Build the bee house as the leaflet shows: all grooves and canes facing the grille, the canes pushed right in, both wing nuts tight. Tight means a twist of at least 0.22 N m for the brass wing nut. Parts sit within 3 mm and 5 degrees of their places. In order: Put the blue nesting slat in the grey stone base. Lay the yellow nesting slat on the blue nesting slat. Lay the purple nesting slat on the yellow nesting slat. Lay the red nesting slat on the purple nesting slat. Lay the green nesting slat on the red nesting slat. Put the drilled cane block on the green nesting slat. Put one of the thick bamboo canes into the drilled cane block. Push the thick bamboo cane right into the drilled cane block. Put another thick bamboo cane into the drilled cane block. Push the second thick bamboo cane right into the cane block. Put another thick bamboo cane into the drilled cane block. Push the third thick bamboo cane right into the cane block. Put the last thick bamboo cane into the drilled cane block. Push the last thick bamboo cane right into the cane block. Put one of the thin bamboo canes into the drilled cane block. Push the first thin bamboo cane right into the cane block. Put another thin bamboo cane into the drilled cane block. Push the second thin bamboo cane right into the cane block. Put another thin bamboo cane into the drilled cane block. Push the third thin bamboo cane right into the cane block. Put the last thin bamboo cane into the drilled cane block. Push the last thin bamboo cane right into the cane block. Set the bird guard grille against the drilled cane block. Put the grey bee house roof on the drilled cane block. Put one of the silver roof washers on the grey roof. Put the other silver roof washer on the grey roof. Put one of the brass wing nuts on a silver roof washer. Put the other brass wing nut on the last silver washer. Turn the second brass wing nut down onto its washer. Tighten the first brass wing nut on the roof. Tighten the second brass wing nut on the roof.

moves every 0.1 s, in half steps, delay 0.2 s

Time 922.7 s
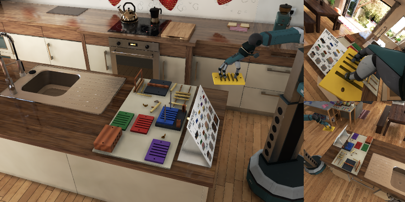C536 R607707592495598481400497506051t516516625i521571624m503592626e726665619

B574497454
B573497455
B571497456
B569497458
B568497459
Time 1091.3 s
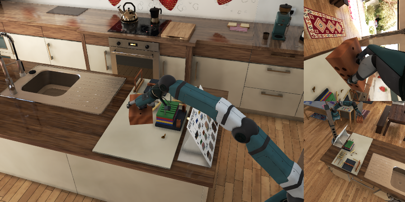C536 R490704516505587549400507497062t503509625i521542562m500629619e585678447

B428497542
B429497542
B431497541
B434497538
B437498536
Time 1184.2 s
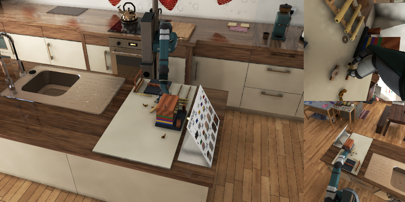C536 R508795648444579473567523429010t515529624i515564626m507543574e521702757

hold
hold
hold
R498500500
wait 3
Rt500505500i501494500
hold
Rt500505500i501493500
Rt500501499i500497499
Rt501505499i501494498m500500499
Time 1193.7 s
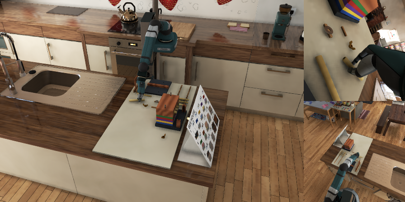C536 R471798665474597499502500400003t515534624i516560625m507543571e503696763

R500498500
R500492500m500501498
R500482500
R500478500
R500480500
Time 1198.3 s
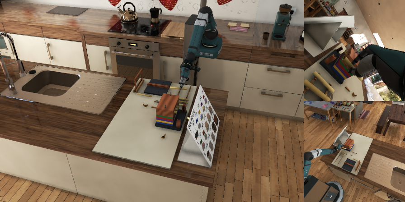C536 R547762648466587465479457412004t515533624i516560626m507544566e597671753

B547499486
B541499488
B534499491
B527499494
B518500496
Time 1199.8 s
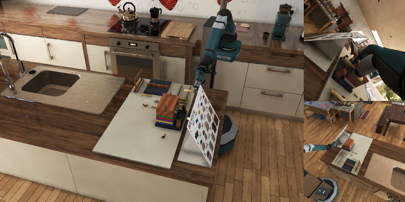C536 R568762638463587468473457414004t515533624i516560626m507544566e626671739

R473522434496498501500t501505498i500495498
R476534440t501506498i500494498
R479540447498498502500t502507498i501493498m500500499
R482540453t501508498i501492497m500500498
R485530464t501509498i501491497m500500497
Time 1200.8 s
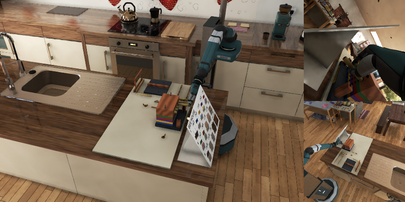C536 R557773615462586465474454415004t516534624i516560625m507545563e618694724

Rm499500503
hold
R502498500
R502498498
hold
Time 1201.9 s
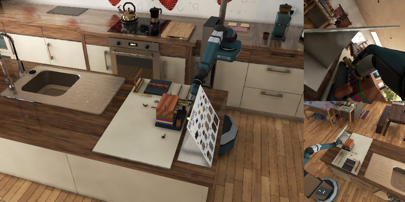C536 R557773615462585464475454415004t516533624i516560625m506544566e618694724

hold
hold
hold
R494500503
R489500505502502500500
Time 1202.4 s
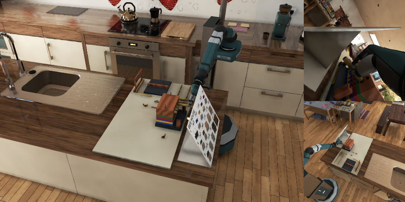C536 R557774614459583463478452415004t516533624i516560625m506544566e618695724

R490500503
R492502503
hold
hold
R500498500
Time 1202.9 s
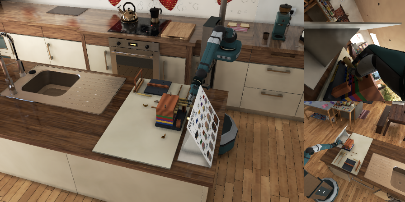C536 R555774615459584464477452415004t516533624i516560625m506544566e617695724

hold
R498500500
R490500503
R481500506500502500500
R469500508504504501500
R458500511506504501500
R460498511506504501500t499505499
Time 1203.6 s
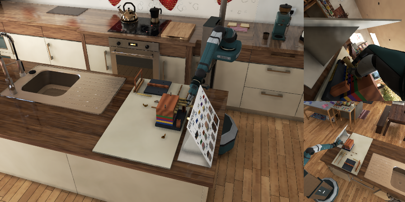C536 R553774615458584464477452415004t516533624i516560625m506544566e616696724

R468498510506502501500
hold
R494500503
hold
hold
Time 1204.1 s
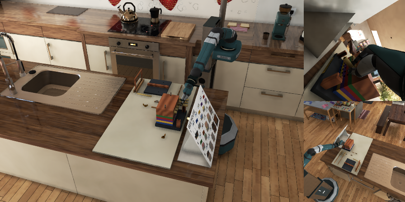C536 R544774618457585470475457414004t515533625i516560625m506544566e613698725

Rt500503499i501496499
Rt500501500i500499500
Rt500499500i500501500
Rt500497500i499503500
Rt500495500i499505500
hold
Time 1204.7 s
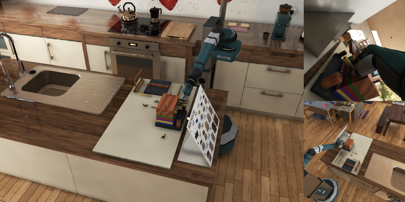C536 R544774618457585470475457414006t515532625i516561626m506544566e613698725

Ri500502500m500499503
Rm500498504
Rt500500499m500499504
Rm500499503
R502500500m500500502
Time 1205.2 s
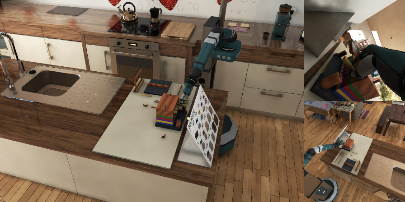C536 R544774618457585470475456414012t515528625i515565626m506544568e613698725

R513500496m500500502
R525500491500496500500
R542500488500494500500m500501502
R552500485500492500500t500500501
R546500488
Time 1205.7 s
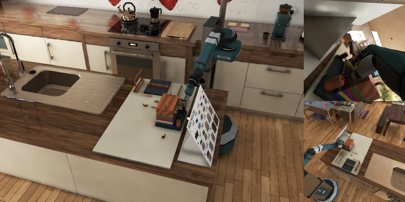C536 R548774617457585469476456413011t515528624i515565626m506542572e614698725

R533502496500496500500
R519506507m500500501
R512510516
R504508517
R492504515500502500500
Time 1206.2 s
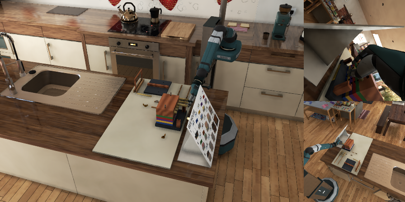C536 R557775616459585467480456412012t515528625i515565626m506543574e618695724

R476504515500504498500
R460502515500506498500
R449500515500508500500
R449500515500508500500
R464498513
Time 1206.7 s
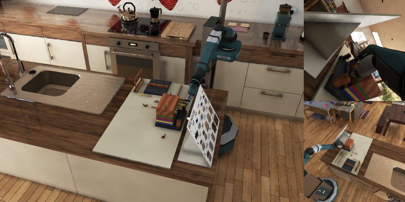C536 R551776620458585469476457413012t515528625i515565626m506543574e616694726

R481500509
R492500503
R496500501500500500500
hold
hold
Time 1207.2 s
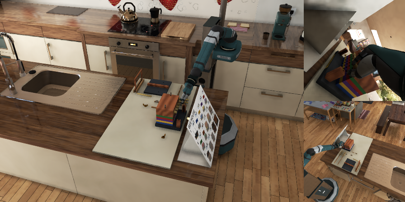C536 R545776622457585470474457414012t515528625i515565626m506543574e613696726

hold
R506500499t500504499i500497499
R517500496500498500500t501508498i501493498m500500498
R520496499t501512497i501489497m500500497
R519490507500498500500t501515495i502486495m500500497
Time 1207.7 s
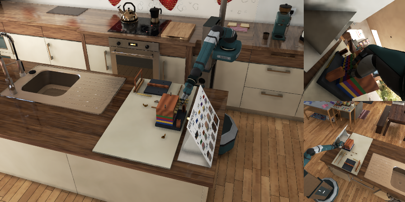C536 R545776622457585470474457414009t515530624i516563625m506543574e613696727

R519478521t499498501i499502501m500500502
R526466534t500501500i500499500m500501500
R532460547502500498500t499491503i498508503m500500502
R539464556505500495500i499506502
R543488556512502487500m500500502
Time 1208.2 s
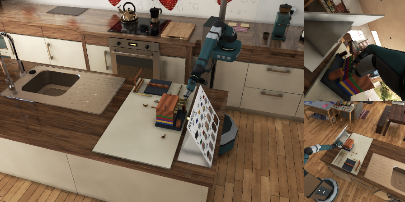C536 R552771627457585469475456414000t515538623i516555623m506544572e616688729

R549516555519502480500
R553540554526502475500
R557550554530504472500
R553550554530504472500
R548542547526504475500
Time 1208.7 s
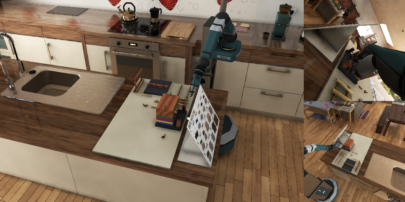C536 R565773643471594483468474409007t515531625i515562625m506544575e622675737

R536532533519502482500
R522520519512502489500
R511510510507500495500
hold
R500500500
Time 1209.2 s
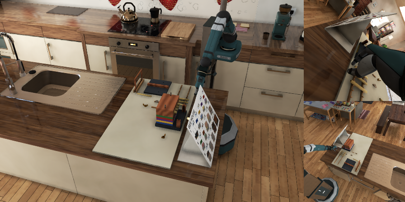C536 R575782652486599501463495407007t515531625i515562625m506544575e624673738

hold
hold
hold
B496500502
B485500505
B470500508
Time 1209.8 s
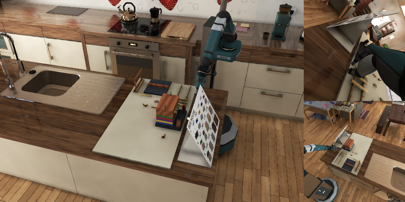C536 R575782653486599501464496407007t515531625i515562625m506544575e624673738

B456500512
B447499515
B445499516
B448499513
B457500510
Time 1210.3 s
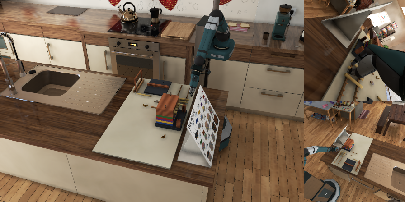C536 R564782658486599501467496406007t515531625i515562625m506544575e610673744

B470500508
B487500505
hold
hold
hold
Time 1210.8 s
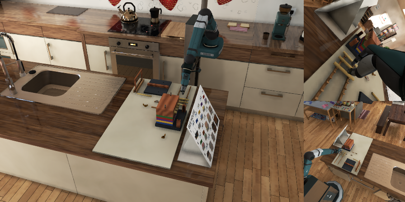C536 R551782663486599500470496405007t515531625i515562625m506544575e595673751

hold
hold
hold
R500510500
R498520502
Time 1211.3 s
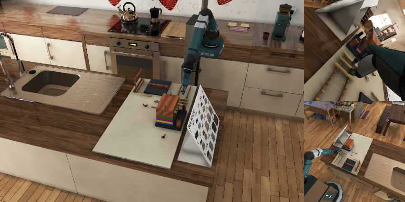C536 R552782663486599500470496405007t515531625i515562625m506544575e595673751

R496536501
R496548499
R496546499500500500500
R498536500
R500526502
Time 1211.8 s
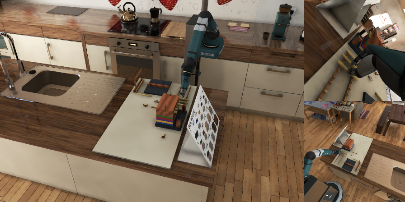C536 R552788663486599501470496405007t515531625i515562625m506544575e593677748

R502518500
R500508500
R500502500
hold
hold
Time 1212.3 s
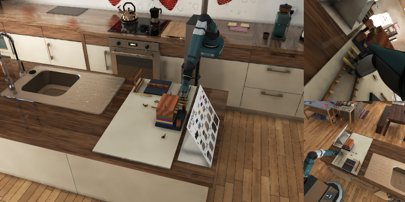C536 R551796663486599501470497405007t515531625i515562625m506544575e592681746

Rt500506500i500495500
hold
Rt500502500i500498500
Rt501505498i501495498m500500499
Rt501509497i501492497m500500497
Rt501511496i501490496
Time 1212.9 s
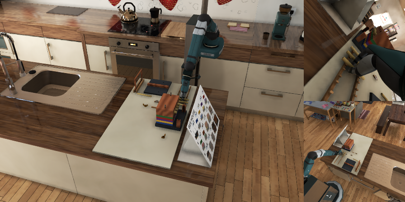C536 R551796663486599501470496405002t515535625i516559626m506544575e592681746

Ri502491497m500500497
Rm500500497
Rt501510497m500500497
Rm500500497
hold
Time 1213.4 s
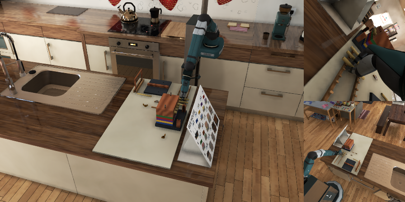C536 R551796663486599501470496405000t515536624i516558625m506544571e592681746

R500492500m500500497
R500480498
R499460490496500501500m500500497
R497440475489500505500
R495422463485500506500m500501497
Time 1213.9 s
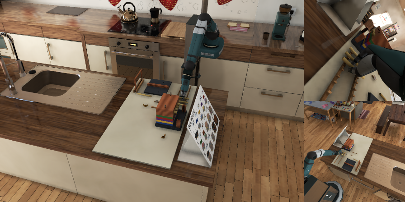C536 R551793663486599500470496405000t515536624i517558625m507544566e592680747

R492410455481500507500
R491406448477500507500
R493408449477500507500
R492410442475500509500
R490414436472500510500
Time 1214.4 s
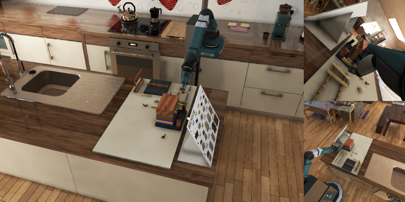C536 R549771651480597484471479407000t515536624i517558625m507545563e596674751

R488428428468500510500
R487446418462500511500
R486466411460500511500
R484488411460500511500
R488502426466498510500
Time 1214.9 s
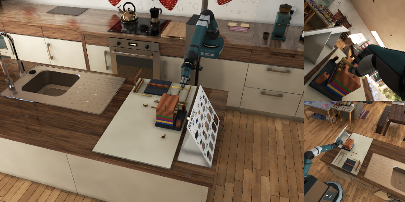C536 R546751631472586457474450417000t515536624i517558625m507545563e597675749

R493506451475498507500
R498502473485500504500
hold
R500500498498500502500
hold
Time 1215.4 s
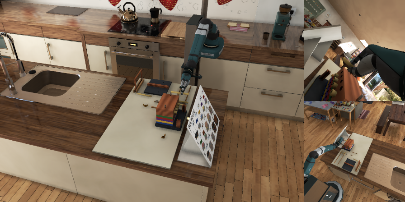C536 R543750616468573440478432430000t515536624i517558625m507545563e594688740

hold
hold
Rt502510497
R498502502
hold
hold
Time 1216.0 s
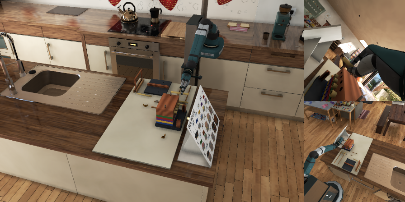C536 R543750616467573439478432430000t515536624i517558625m507545563e594688740

hold
B502500495
B510500481
B519499463
R502500498 B526499449
R500500500 B528499446
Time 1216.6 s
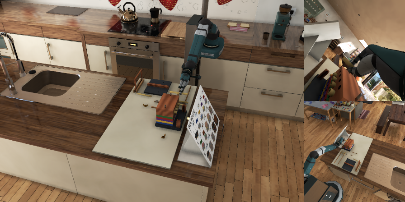C536 R540750617466573440477432431000t516536624i517558625m507545563e594688739

B525499452
B517499466
R500500500
R500500500
hold
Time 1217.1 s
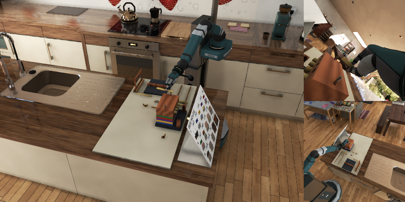C536 R520750625456573447466432435000t515536624i517558625m507545563e593688737

hold
hold
hold
hold
R511496495498498500500
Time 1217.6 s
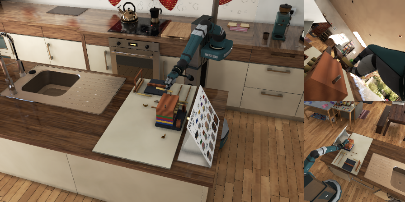C536 R519750626456573447465432436000t516536624i517558625m507545563e593688737

R524492489496496501500
R545486478494494503500
R563480468491490505500
R580486460489488505500
R588500457487486504500
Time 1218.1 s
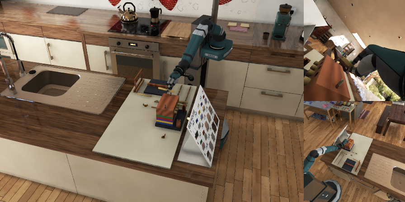C536 R522749624456571445467430436000t515536624i517558625m507545563e595687737

R589522455487486504500
R585540455487486504500
R572548457489488505500
R556548461490490503500
R530546458
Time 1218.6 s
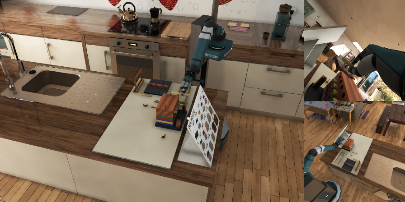C536 R546751612461562432478422441000t516536624i517558625m507545563e602690731

R506546452
R491546450498498500500
R484540453t503509497
R484528468
R487518480
